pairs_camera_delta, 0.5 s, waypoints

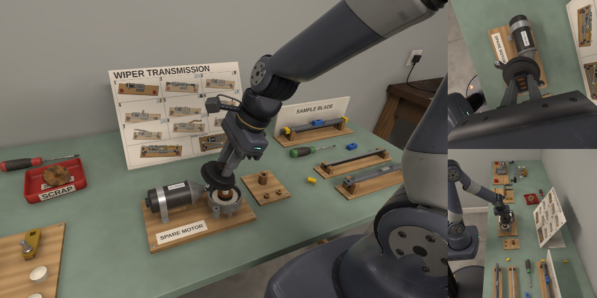R 2 39 566, -40 74 54, -35 -67 65, 23. Base. Camera 1359, 4 -83 -56

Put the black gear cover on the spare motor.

position x=+3 y=+9 z=+6 rotation rx=+3.8 ry=+9.6 rz=-16.1 grip=-9
